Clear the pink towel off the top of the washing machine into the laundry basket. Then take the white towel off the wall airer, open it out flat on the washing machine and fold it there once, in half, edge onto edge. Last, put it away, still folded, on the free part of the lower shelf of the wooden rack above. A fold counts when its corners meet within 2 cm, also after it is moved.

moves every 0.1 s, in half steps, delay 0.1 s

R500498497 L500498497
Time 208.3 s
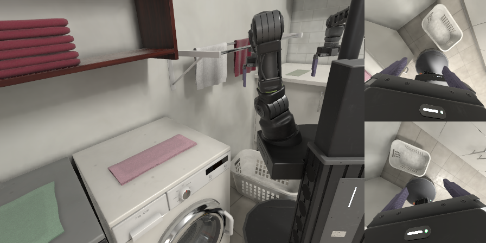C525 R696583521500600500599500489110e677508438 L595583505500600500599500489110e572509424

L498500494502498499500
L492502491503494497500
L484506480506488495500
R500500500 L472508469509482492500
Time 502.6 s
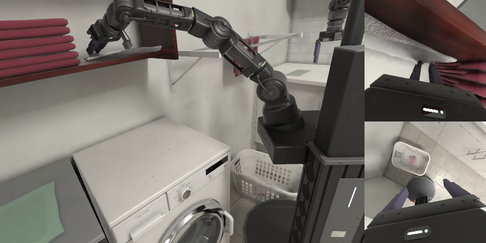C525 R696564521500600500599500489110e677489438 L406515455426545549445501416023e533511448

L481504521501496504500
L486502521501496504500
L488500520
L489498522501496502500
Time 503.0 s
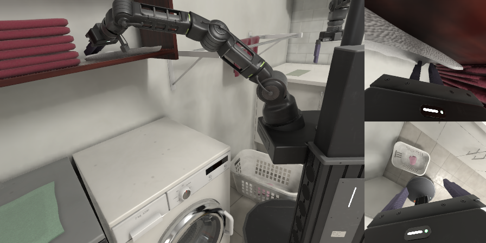C525 R696564521500600500599500489110e677489438 L402516460424543548447500415023e532513450

L488498520503496503500
L489498522503496503500
L488498520503496503500
L490498519500496503500
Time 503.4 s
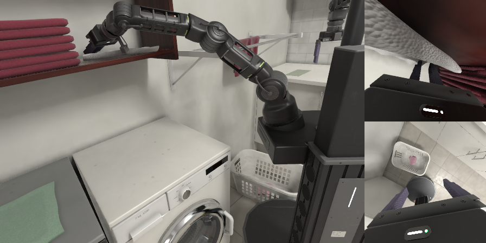C525 R696564521500600500599500489110e677489438 L399516465422541546450500414023e531513451

L491498520500496503497
L491496520503496503500
L491498520503494503500
L489498522
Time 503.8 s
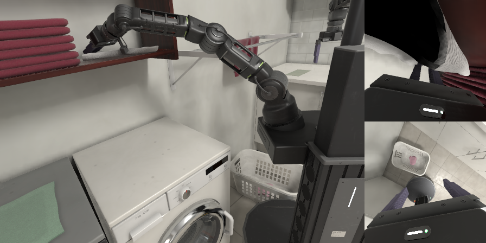C525 R696564521500600500599500489110e677489438 L396516469419539544452500412023e531514454

L489498522501496502500
L491498520501494502500
L491496520501494504500
L492496522501496504500
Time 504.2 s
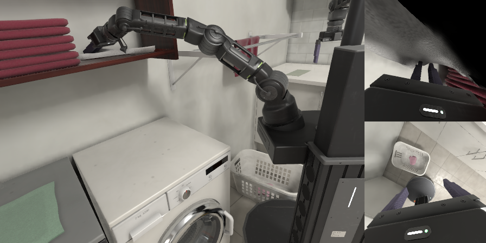C525 R696564521500600500599500489110e677489438 L394516475417538541456500410020e530516456

L493498516501496502500
L495498512501496502503
L498496507
L503492503
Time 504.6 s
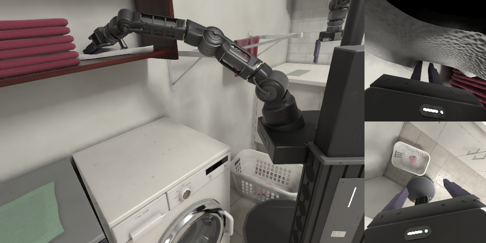C525 R696564521500600500599500489110e677489438 L392516478415537539458500409021e530517458

L504486499500502500496
L507480499
L517478502500506500494
L529480507500512500500
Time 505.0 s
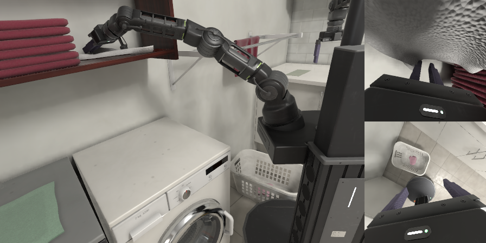C525 R696564521500600500599500489110e677489438 L392513479416537540457500410021e529518457

L539486512500518500500e513484500
L547490516500524500500e517480499
L544496516500522500497
L534496511500516500500
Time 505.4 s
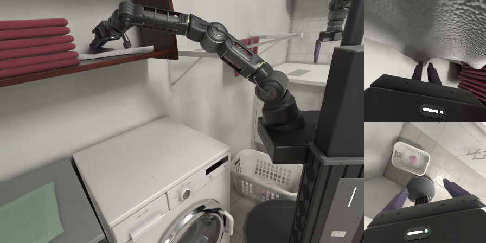C525 R696564521500600500599500489110e677489438 L401510482423537552445500417014e532514457

L521498506499510498500
L510498502
L504498499500502500500
hold
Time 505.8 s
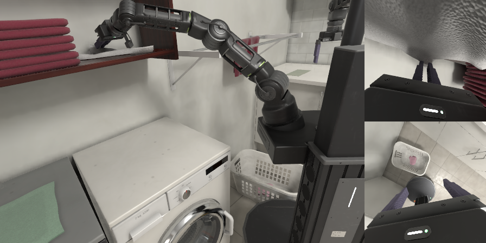C525 R696564521500600500599500489110e677489438 L404511484426537556439500421014e534512456

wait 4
L503498497
hold
L503496497
hold
L503498497
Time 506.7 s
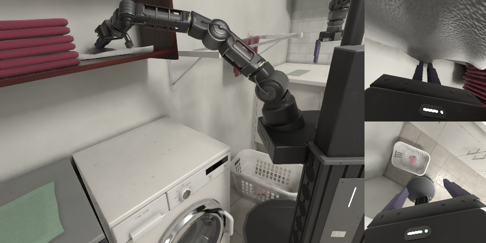C525 R696564521500600500599500489110e677489438 L404510484426537556439500421014e534512456

L503498497
L506494492
L510490484
L517486470500500497500
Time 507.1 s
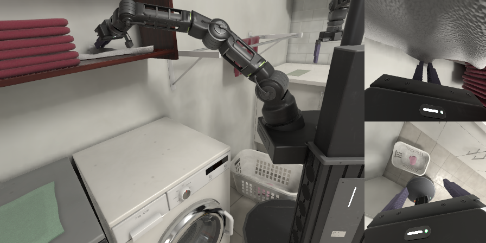C525 R696564521500600500599500489110e677489438 L405510483426537556439500421014e535511455

L521484459499498496500
L525486448496498495500
L529488440496500495500
L531492433496500495500
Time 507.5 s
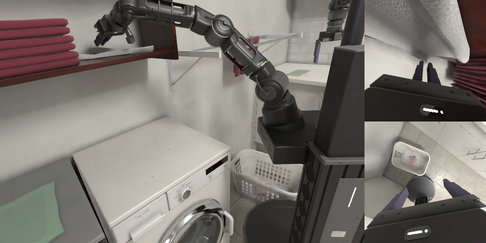C525 R696564521500600500599500489110e677489438 L409507473427540555440500420014e537508453

L530496432496500495500
L530496432495500494500
L528498436495502494500
L524498450496500495500
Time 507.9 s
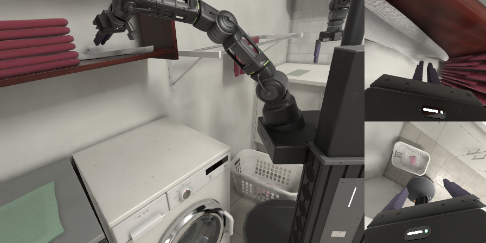C525 R696564521500600500599500489110e677489438 L415506458429545554440500420014e539505448

L516498466497500497500
L510498484
hold
hold
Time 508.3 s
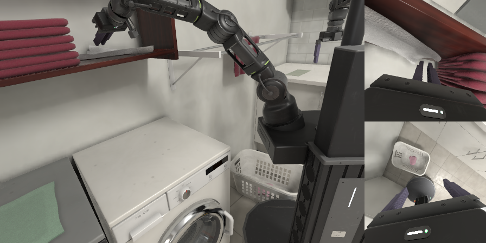C525 R696564521500600500599500489110e677489438 L418507452430547553439500420014e539505445

hold
hold
L496500501500498500500
L488504505500494500500
L476510509500490500500
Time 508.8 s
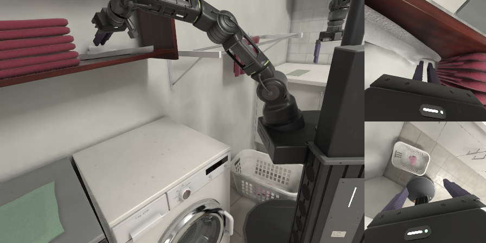C525 R696564520500600500599500489110e677489438 L417507452429547553440500420014e538505445

L468514511500488500500
L462516513500488500500
L462516513501486502500
L468516511501488502500
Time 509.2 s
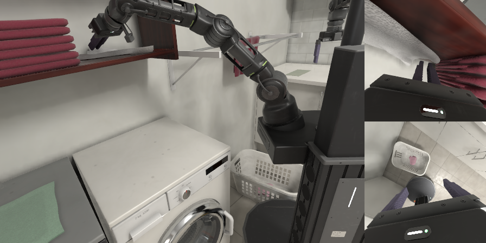C525 R696564521500600500599500489110e677489438 L408511456424547545449501414014e535509448

L478514508500492500500
L487516503
L493516501500498503500
L496514501
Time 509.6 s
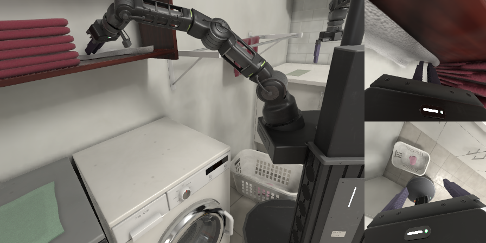C525 R696564521500600500599500489110e677489438 L404515457422547542453500412014e534511450

L497512500500500500500
L499510498
L500506497
L505502493
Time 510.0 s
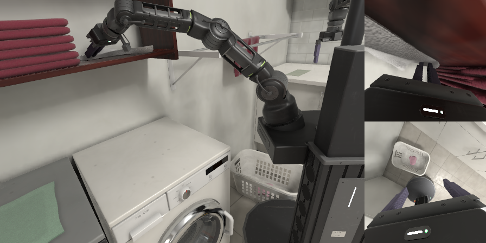C525 R696564521500600500599500489110e677489438 L403517457422547542452500412014e534511451

L508502488499498498500
L516502479
L521502472499498496500
L523502468498496494500
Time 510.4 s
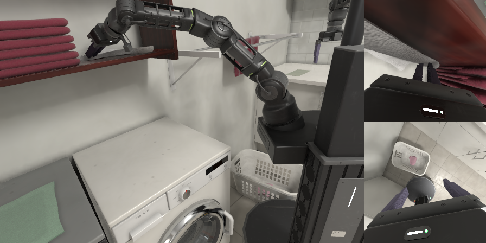C525 R696564521500600500599500489110e677489438 L405517454422547541453500412014e535509450

L523502465
L525502467497496497500
L525502467498496494500
L525502467498496494500
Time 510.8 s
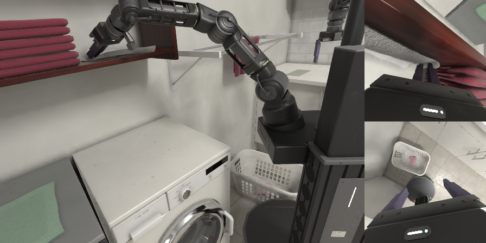C525 R696564521500600500599500489110e677489438 L409517448422549539456500410014e539505449

L523502465
L525502467497498497500
L525502467496496495500
L519502476
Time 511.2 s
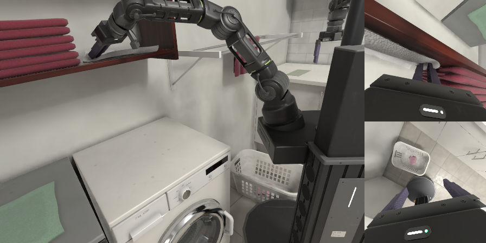C525 R696564521500600500599500489110e677489438 L414518441422552536458500409014e544502447

L514502483
L510496490
L508488494
L506480498
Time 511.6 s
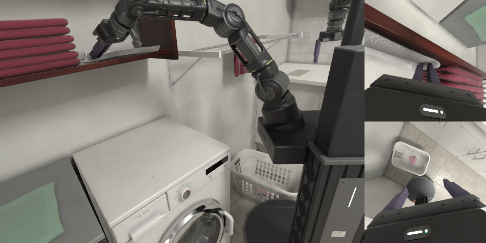C525 R696564521500600500599500489110e677489438 L416517439422552535458500409014e545501446

L505472503
L505470519501504502500
L505474532503508503500
L504478546505512506500
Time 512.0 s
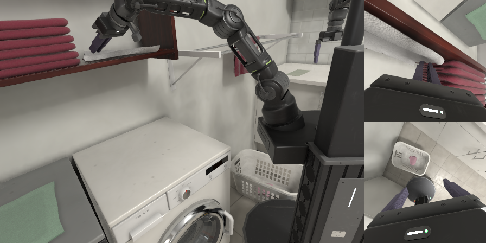C525 R696564521500600500599500489110e677489438 L416511443423552538456500410014e544501446

L504482559505516509500
L505484560504518507500
L506484557504516507500
L504488543505512506500
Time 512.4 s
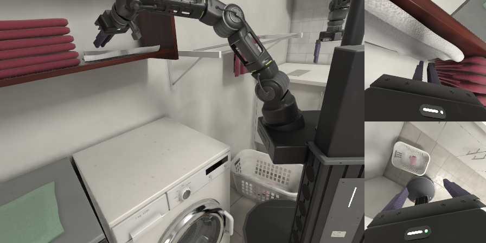C525 R696564521500600500599500489110e677489438 L417508454425547547446500416014e545501446

L504490527504508505500
L503496513
hold
L504498499
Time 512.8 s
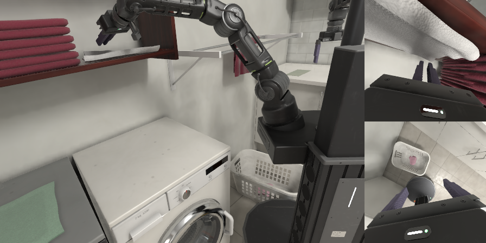C525 R696564521500600500599500489110e677489438 L417507460426544552442500418014e545501446

hold
hold
hold
L495498504
L487498513
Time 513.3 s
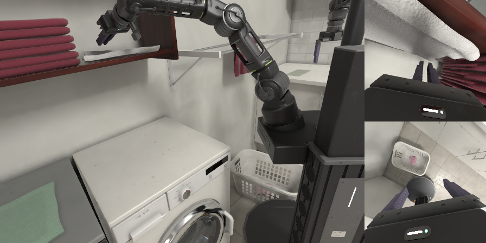C525 R696564521500600500599500489110e677489438 L417507460426544552442500418014e546500446

L477500526501500502500
L471500537503500503500
L466500541503500503500
L465498539501500504500
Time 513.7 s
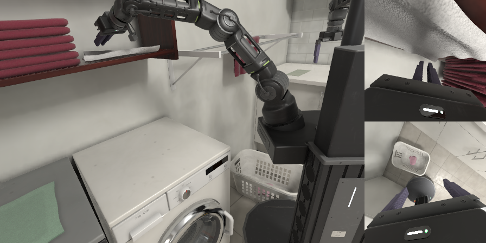C525 R696564521500600500599500489110e677489438 L412507465426543552442500418014e540505449

L465498539502500506500
L466498538
L477498529
L486498517501500502500
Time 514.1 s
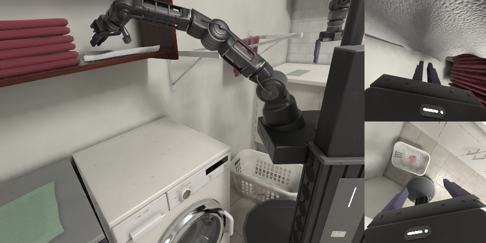C525 R696564521500600500599500489110e677489438 L404508475425540553442500418014e532513450

L495496507
hold
L504496499501500502500
hold
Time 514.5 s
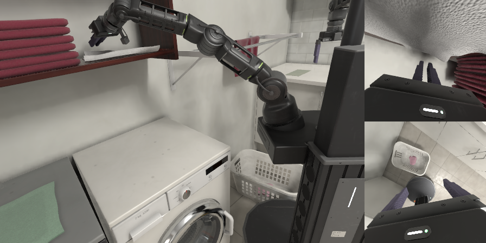C525 R696564521500600500599500489110e677489438 L401508477425540553442500418014e529516450

L502498499
hold
hold
L504498499500500500506
